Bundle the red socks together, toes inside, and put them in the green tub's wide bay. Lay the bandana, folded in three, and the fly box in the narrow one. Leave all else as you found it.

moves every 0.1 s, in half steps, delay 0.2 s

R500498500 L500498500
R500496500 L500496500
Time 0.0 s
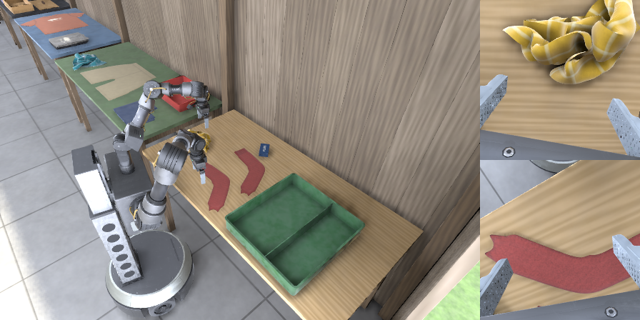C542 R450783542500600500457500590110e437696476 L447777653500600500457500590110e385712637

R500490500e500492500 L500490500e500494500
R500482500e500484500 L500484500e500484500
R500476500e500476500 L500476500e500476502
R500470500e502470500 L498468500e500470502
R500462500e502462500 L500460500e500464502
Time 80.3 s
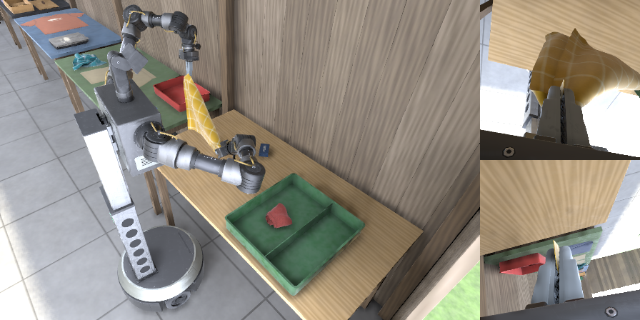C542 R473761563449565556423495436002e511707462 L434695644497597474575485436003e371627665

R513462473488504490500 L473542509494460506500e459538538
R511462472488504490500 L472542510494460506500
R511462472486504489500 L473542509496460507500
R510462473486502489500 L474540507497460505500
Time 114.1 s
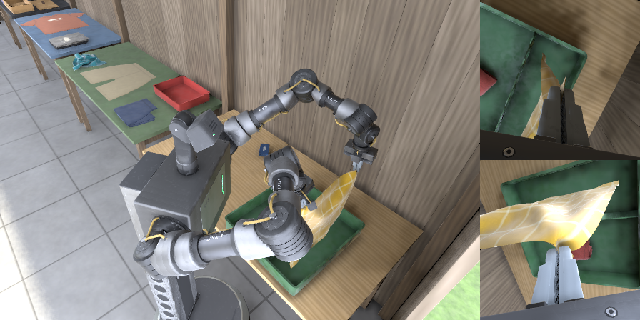C542 R556706431532591526430542442002e521638352 L620711480516598513577496436002e559634507

hold
L503500503
hold
hold
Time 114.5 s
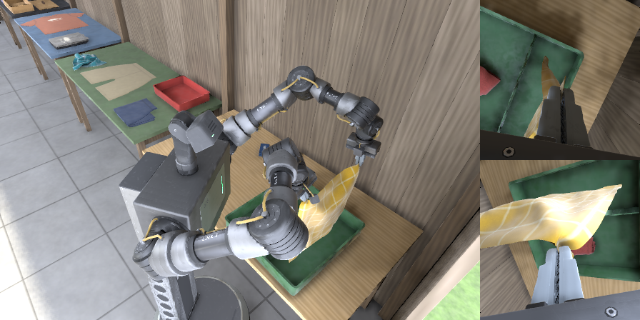C542 R556701430532591527430543442002e520637352 L620706479516598513576496435002e558633506

hold
R497498497 L497496497
R497498499 L497496499
hold
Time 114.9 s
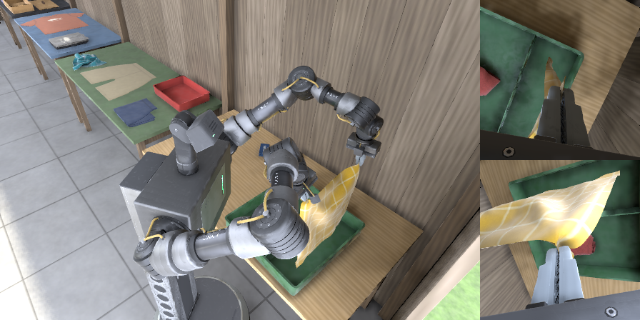C542 R557702430532591527430542442002e520637352 L620706480516598513576496435002e558633506

hold
hold
hold
hold
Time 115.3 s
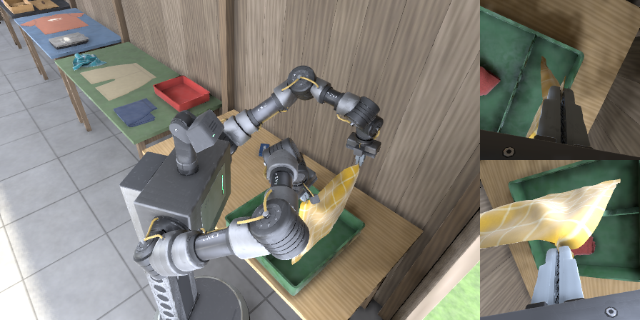C542 R556702430532591527430542442002e520637351 L620706479516598513576496435002e558633506

hold
hold
hold
hold
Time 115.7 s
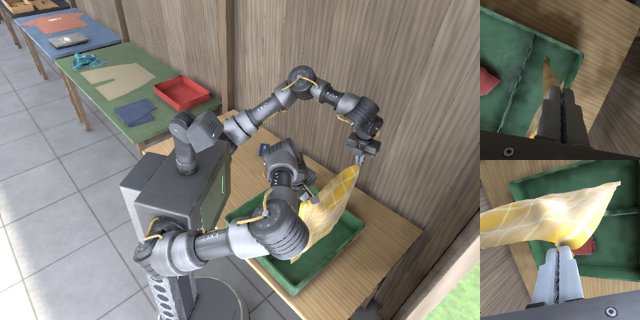C542 R556702430532591527430542442002e520637351 L619706479516598513576496435002e558633506

hold
hold
hold
hold
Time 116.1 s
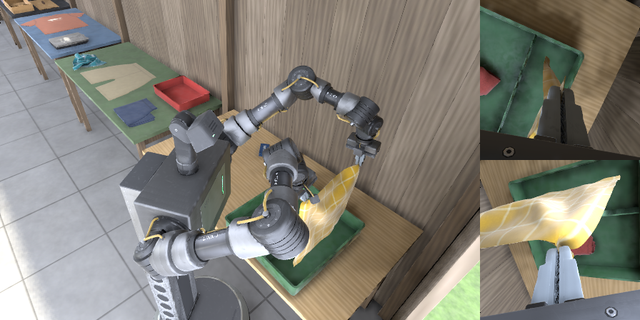C542 R556702430532591527430542442002e520637351 L620706479516598513576496435002e558633506

hold
hold
hold
hold
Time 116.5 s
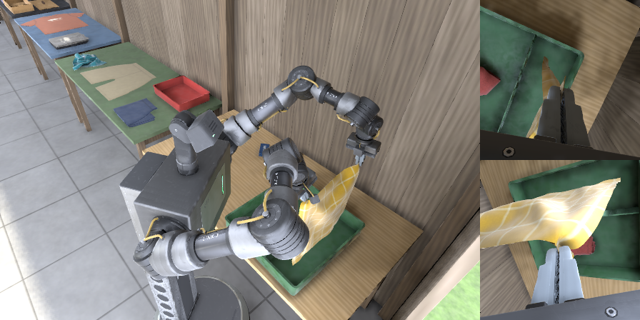C542 R556702430532591527430542442002e520637351 L620706479516598513576496435002e558633506

hold
hold
hold
hold
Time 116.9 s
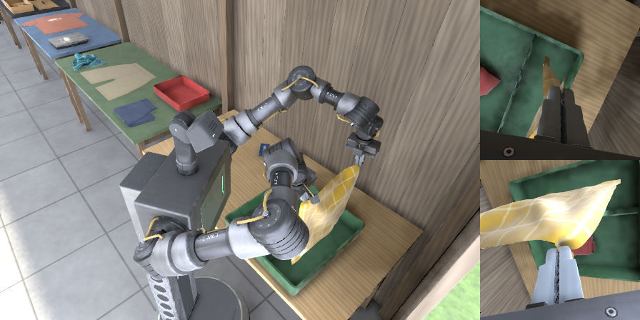C542 R556702430532591527430542442002e520637351 L620706479516598513576496435002e558633506

hold
hold
L498498501499486496500
L499498503497470490500e494494506
R500498500 L497498503494462489500
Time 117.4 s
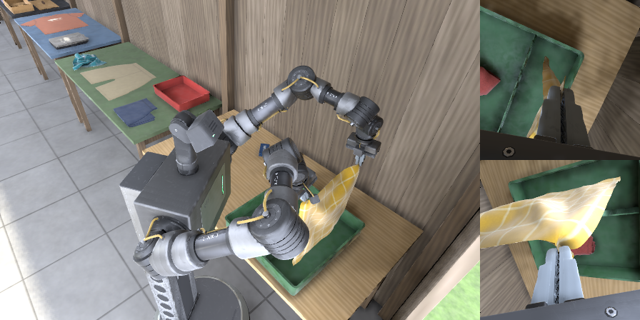C542 R556702430532591527430542442002e520637351 L620706479516598513576496435002e558633506

L495496504494462489500e492490507
L495496504495462491500
L497498503495460491500
L496498501495460491500
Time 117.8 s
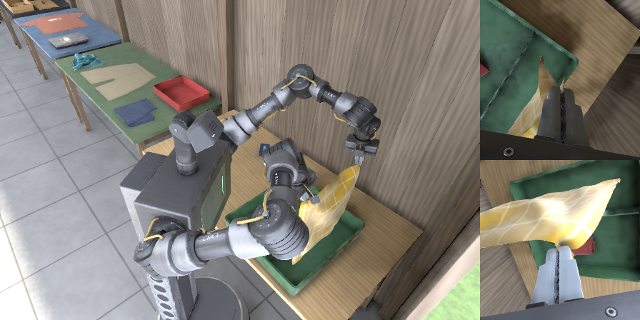C542 R556702430532591527430542442002e520637351 L619706480520597515590488457002e557632508

L497498503494462489500
L497498503496462489500e493490498
L497498503494460489500
R500496500 L494496502495460491500
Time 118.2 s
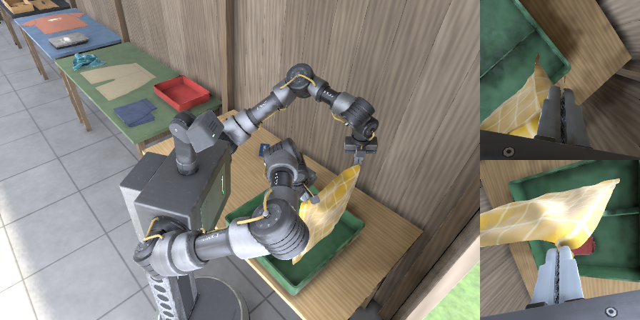C542 R557702430532591527430542442002e520637351 L618706480522596516596482480002e557632509

L496496501495464491500e499498498
L499498503498476494500
hold
hold
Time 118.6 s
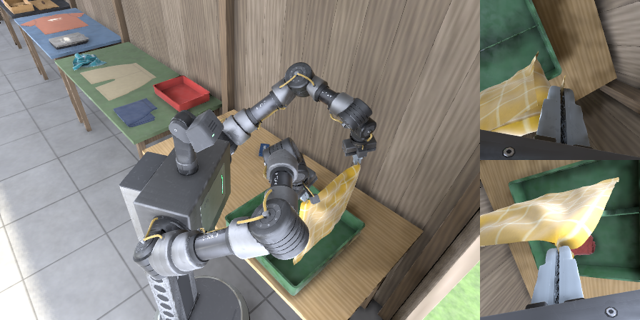C542 R557701430532591527430542442002e521637352 L618706481524595519597475507002e556631509

hold
hold
hold
hold
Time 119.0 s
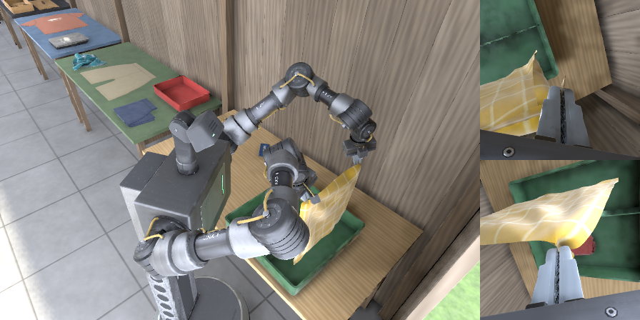C542 R557702430532591527430542442002e521637352 L618706481524595520596474511002e556631508

R500498500
hold
R503514497 L506512492
R507540489 L518540477499502503500
R515558481 L530562463499504503500
R523560474 L539564456499506504500
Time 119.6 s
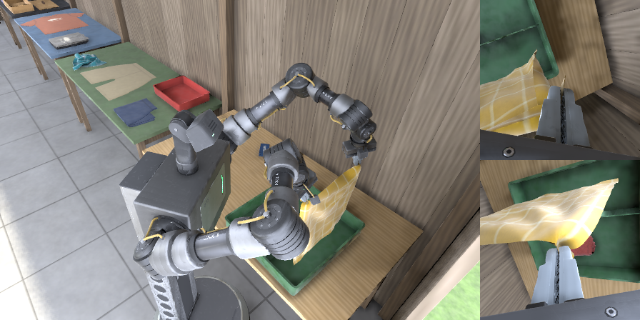C542 R557704430532591527430542442002e521638351 L618708480524595520596474511002e557631508

R524554471 L538556454499506504500
R521546472 L533548458499506503500
R517542476499500498500 L527544466498504501500
R513540481 L521542474496504501500
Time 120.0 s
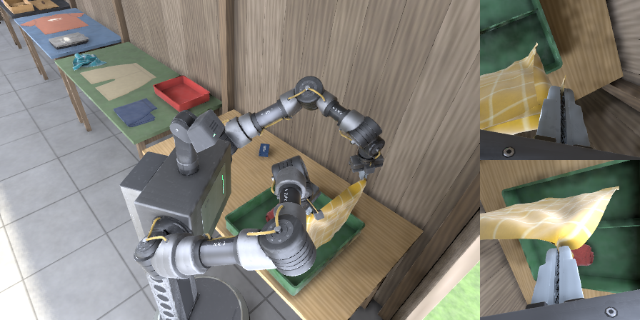C542 R562717424532591527430542442002e526648346 L626722471521596518597478507002e565641497

R501542497 L504544492497506503500
R482542523 L482544523497508505500e503512537
R466544544498500501500e516514543 L461544550497508505500e496504568
R455546556e518512555 L447544565497506505500e497514591
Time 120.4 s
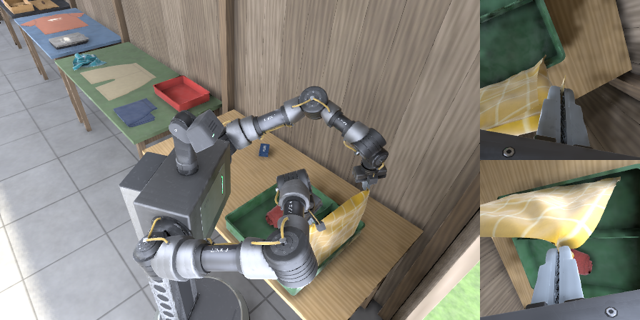C542 R563724422533590527430543442002e527652344 L628730468520597516598479504002e568646494

R450546560499500503500 L440544569497506505500e498528601
R449548558499500503500 L440546569497506505500e493530599
R452550553497500503500 L444548568496506508500e485526593
R452550553497500503500 L443548566496506508500
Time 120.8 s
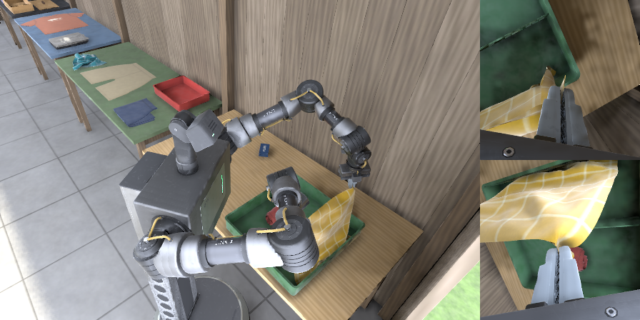C542 R554734434532591526430541442002e531656354 L618739481518597514598482499002e568649511

R450548556497500503500 L440548569496506508500
R449546558499500503500 L439548572497506505500
R471550534499500503500 L462550546497506505500e491548557
R508556491497500503500 L503556497497506505500
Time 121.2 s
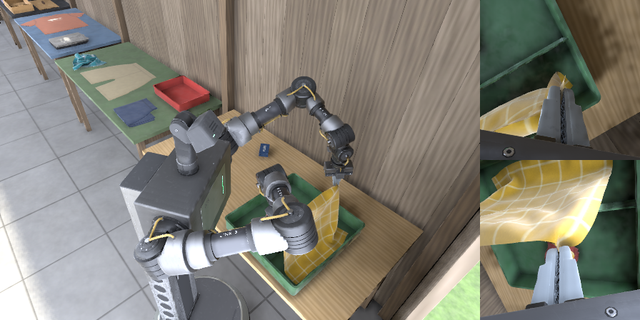C542 R543746446530592524429538441002e535662373 L605751496514599511599487495002e563657534

R537562452 L538560454499506504500e542552453
R552566433499500504500 L554564433499506504500e547556437
R552566433499500504500 L554564431499504504500
R546562441 L548562441499504503500
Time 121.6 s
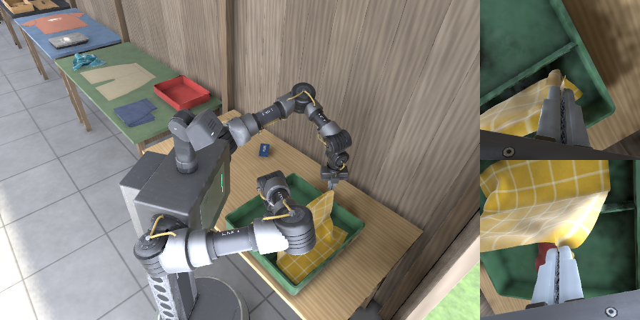C542 R548758441528593523428536440002e537671369 L609763492510599509599490491002e569667529

R542560447496500501500 L546560446496504501500
R544562446497500503500 L546562446496506501500
R547562443497500503500e498542454 L549562442496506501500
R550564440499500503500e498540461 L552562438499506503500e521566420
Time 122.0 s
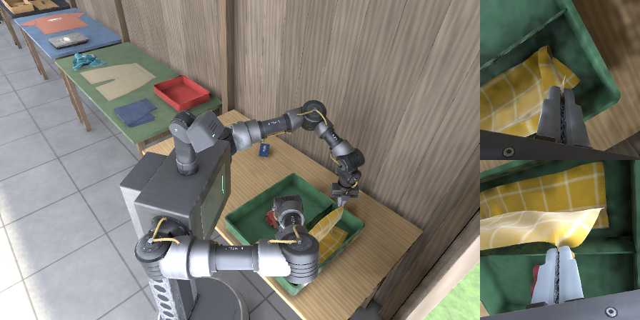C542 R556769431526594521427533440002e538680360 L618774482508599507599493489002e575675518

R530558461497500505500 L534556460499504503500
R496550501492500509500 L498546501497504503500
R470546537488500510500 L475536533496504501500
R461546550488500510500 L465530547496504501500
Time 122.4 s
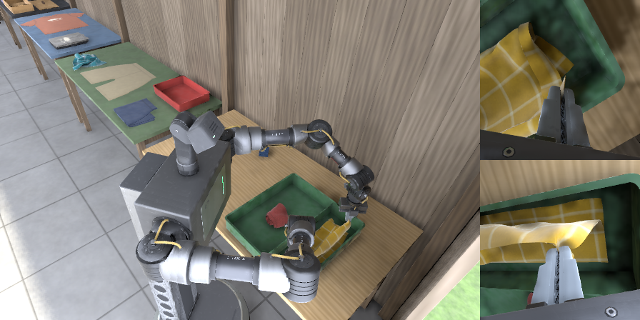C542 R563782421522596520426529439002e538688353 L626787472506600506599495485002e579687503

R462550546490500509500 L467532542
R468552537491500511500 L470534532499502503500
R472552530493500511500 L472538526
R472550530492500509500e493552557 L474540529499502503500
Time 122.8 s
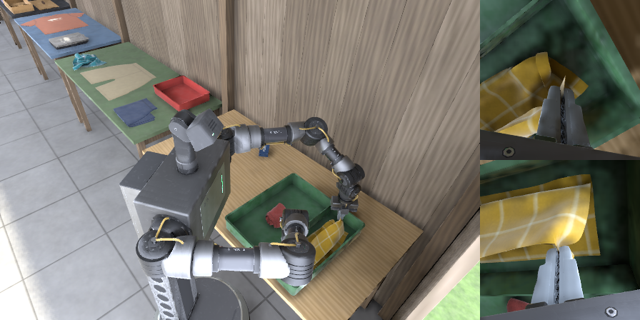C542 R556792431515598512425520437002e539695366 L619794481505600504598495483002e577691511

R474548531492500509500e490556547 L474544531
R476546531490500509500e487556550 L477544528
R483546520490500509500e485552538 L481548521
R488546510492500509500e484552536 L491546511
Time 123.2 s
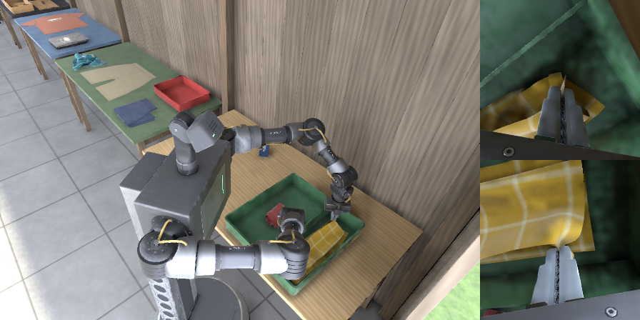C542 R551803436508599507424511436002e538705377 L614803486504600503598497482002e576695518

R494536502495500506500 L495536504
R498518501 L498518501
hold
hold
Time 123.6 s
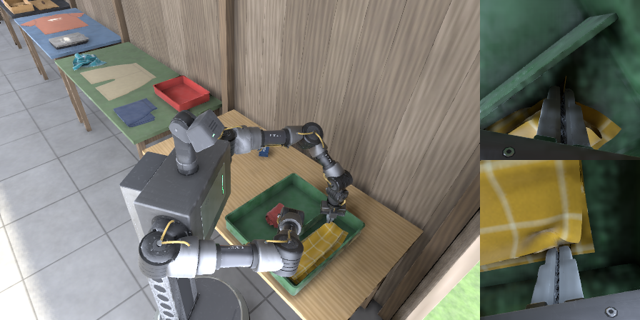C542 R549811438503600503423504436002e535714384 L612811488504600503598497482002e575701519

hold
hold
hold
R502498499
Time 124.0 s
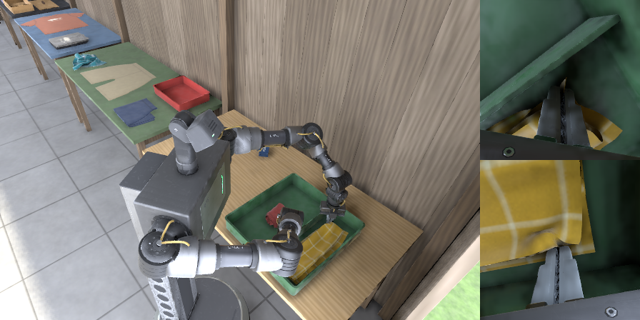C542 R549812439503600503423504436002e535715384 L612811488504600503598496482002e575702519

hold
R502498499
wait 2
R500498500499500503530 L500498500502500499530
hold
R500498500500500500500 L500498500500500500500
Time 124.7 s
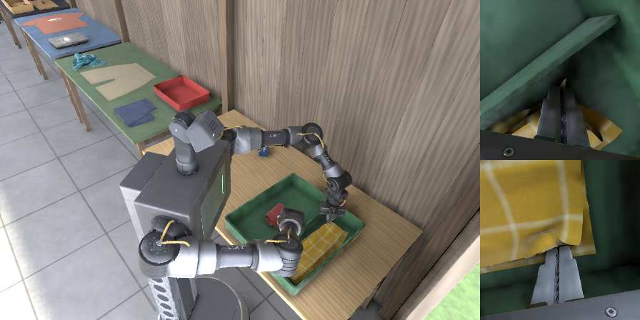C542 R550812439503600503423504436002e535715384 L612811488504600503598496482002e575702518

hold
L499498498
hold
hold
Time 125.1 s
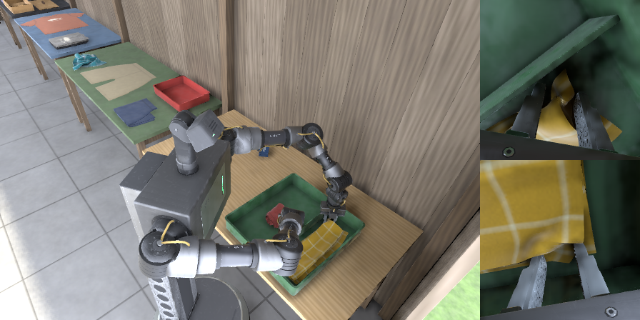C542 R550812439503600502423504436032e535715384 L612811488504600503598496482032e575702518

hold
hold
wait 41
R498474501 L498472501
R499430503 L499428503
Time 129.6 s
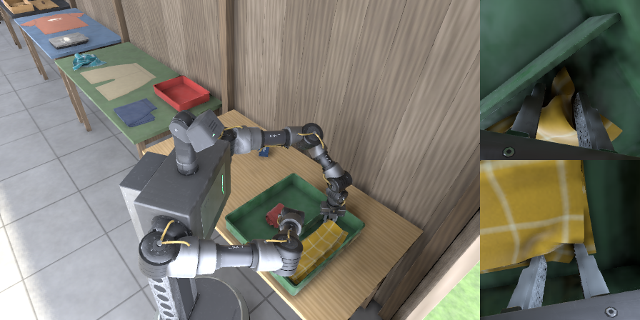C542 R550812439503600502423504436032e535715384 L612811488504600503598496482032e575702518

R498396501500502500500 L498394507
R496388499e515426489 L491388511e489422537
R491400492500504500500e513424481 L483402526500500500540
R491420486501506502500e508432479 L477422545501500502540
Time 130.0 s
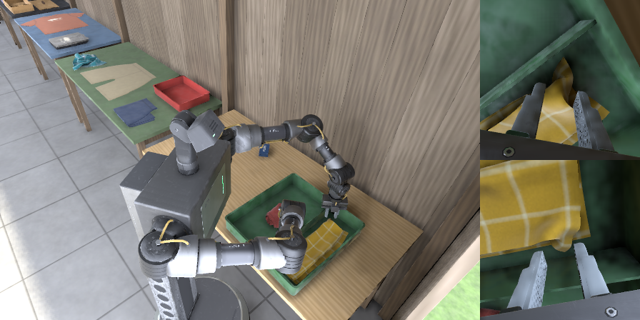C542 R550798439503600503423504437032e537708382 L612797489505600503598496482032e574694523

R490444476501510502500e505444469 L469446567501500502540
R488464470503514503500e505458463 L460464586501500502530e454486588
R485482461503516503500 L450484600e441512605
R485482459503518503500 L452484606
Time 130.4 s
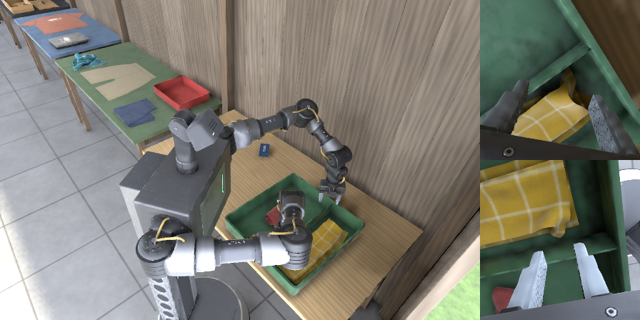C542 R548784436503600503420504441032e539694378 L607783499505600503598496482074e570682534

R485484459503518503500 L450488608
R485488459503518503500e499472456 L450490606
R486488456503518501500 L448490607
R486486456503516501500 L448490607500502500500
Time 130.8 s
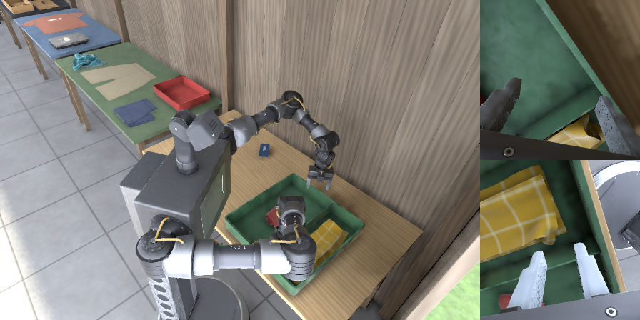C542 R545781428502600505413504451032e539691368 L597781520504600503598497482082e557684553

R485484459505516503500 L448492607e415508569
R485486459503516503500 L447494605
R485488459503518503500 L450494606
R485488459503518501500 L448496609501500502500
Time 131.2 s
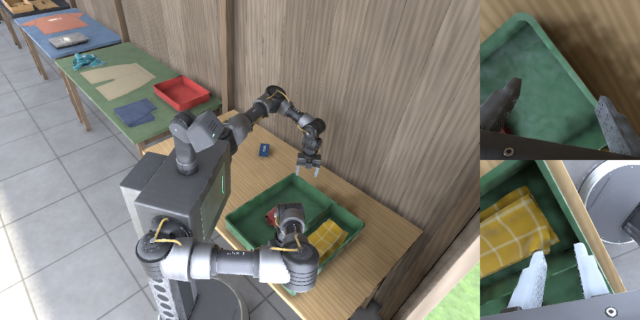C542 R542778419501600508408504461032e538687359 L587780541504600503598496481082e541686569

R485486461503518501500 L450496606499500503500
R485486461503518501500 L448498607
R486488462505516503500 L450500606
R486488462505516503500 L448500609e430516524
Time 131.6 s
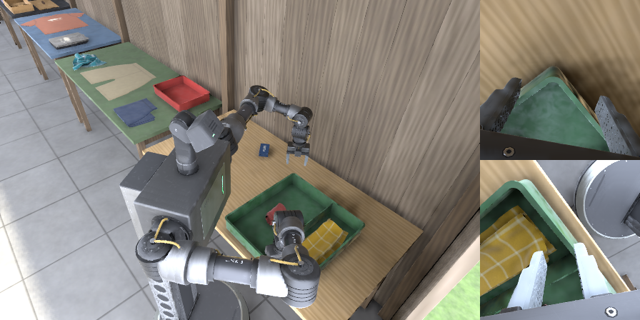C542 R539776411501600509404504473032e537687349 L577779563503600502598497481082e523691580

R489488464503516503500 L450500606501500502500e441500519
R489488466503518503500 L450502606e450486514
R490490469503518503500 L450504608e459482511
R490490476503518501500 L450502608500500500500e467478508
